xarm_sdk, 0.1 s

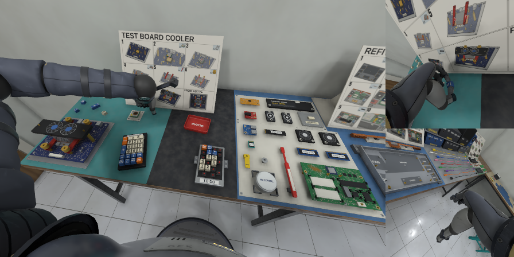R 109 -700 1007, 0 0 -100, 53 -85 0, 96, tips 15 -12 123, 21 106 124, 4 106 125, -13 107 122, -28 104 102. L 556 261 875, 0 0 -100, -81 -59 0, 5, tips 18 -32 106, 18 -60 108, 7 -43 66, -9 -40 59, -21 -40 54. Base. Camera 125 12 1336, 61 10 -78, 16 -99 0
right.set_servo_cartesian([109.3, -700.4, 1007.0, -180.0, 0.1, 31.9])
right.set_gripper_position(850)
right.move_thumb(15.0, -12.0, 123.1)
right.move_index(21.1, 105.7, 124.2)
right.move_middle(4.0, 106.3, 125.3)
right.move_ring(-12.5, 106.7, 121.6)
right.move_little(-28.1, 104.4, 102.2)
left.set_servo_cartesian([556.3, 261.0, 875.4, -179.9, 0.1, -53.9])
left.set_gripper_position(40)
left.move_thumb(18.0, -32.2, 106.3)
left.move_index(18.4, -60.3, 107.9)
left.move_middle(6.6, -43.3, 65.9)
left.move_ring(-9.4, -40.2, 59.4)
left.move_little(-21.1, -40.0, 53.6)
base.move(0.0, 0.0, 0.0)

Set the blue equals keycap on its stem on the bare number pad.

right.set_servo_cartesian([108.8, -700.3, 1007.0, -180.0, 0.0, 31.9])
left.set_servo_cartesian([545.6, 239.9, 902.4, -179.9, 0.1, -67.4])
left.set_gripper_position(0)
left.move_thumb(17.8, -35.0, 104.9)
left.move_index(19.2, -55.9, 105.6)
left.move_middle(6.6, -44.3, 64.7)
left.move_ring(-10.4, -41.2, 57.7)
left.move_little(-20.8, -40.1, 53.6)
base.move(-0.1, 0.0, 0.0)
